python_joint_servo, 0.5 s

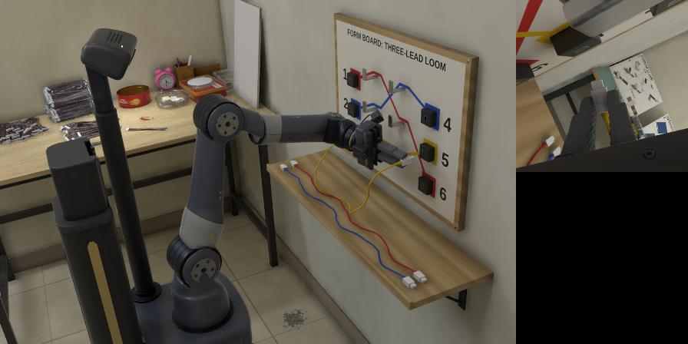R joints -7 23 82 -87 78 24, 559 -156 217, 31 -95 -10, -13 -15 98, 15. Torso joints 193. Base. Camera -173 -1193 844, 30 84 -45, 92 -38 -9
arm.servo_j([-0.126, 0.402, 1.428, -1.524, 1.361, 0.418])
arm.gripper.move(0.015)
torso.move(0.193)
base.move(0.000, 0.000, 0.000)

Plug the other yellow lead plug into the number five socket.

arm.servo_j([-0.123, 0.399, 1.490, -1.668, 1.281, 0.321])
arm.gripper.move(0.000)
